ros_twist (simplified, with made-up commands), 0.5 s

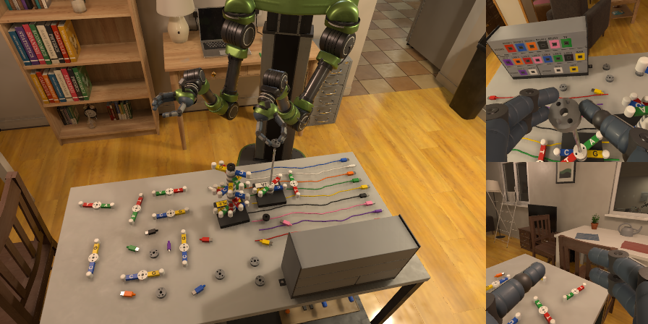R 570 -437 1098, 81 -58 -2, -57 -81 14, 44, tips 0 -31 145, 12 30 146, -12 30 146. L 628 3 1064, 76 41 -50, 34 -91 -22, 24, tips 0 21 145, 12 -17 145, -12 -24 147. Base. Camera 1501 7 1837, -69 -9 -72, -15 99 2

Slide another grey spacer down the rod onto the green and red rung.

right_twist: {linear: {x: 0.000, y: 0.000, z: 0.000}, angular: {x: 0.00, y: 0.00, z: 0.00}}
right_gripper: {position: 0.044}
right_thumb: {thumb_x: 0.000, thumb_y: 0.000, thumb_z: 0.000}
right_index: {index_x: 0.000, index_y: 0.000, index_z: 0.000}
right_middle: {middle_x: 0.000, middle_y: 0.000, middle_z: 0.000}
left_twist: {linear: {x: 0.006, y: 0.001, z: -0.017}, angular: {x: 0.00, y: 0.00, z: 0.00}}
left_gripper: {position: 0.011}
left_thumb: {thumb_x: 0.000, thumb_y: 0.005, thumb_z: 0.002}
left_index: {index_x: 0.000, index_y: -0.005, index_z: 0.001}
left_middle: {middle_x: 0.000, middle_y: -0.006, middle_z: 0.002}
cmd_vel: {linear: {x: 0.000, y: 0.000}, angular: {z: 0.000}}
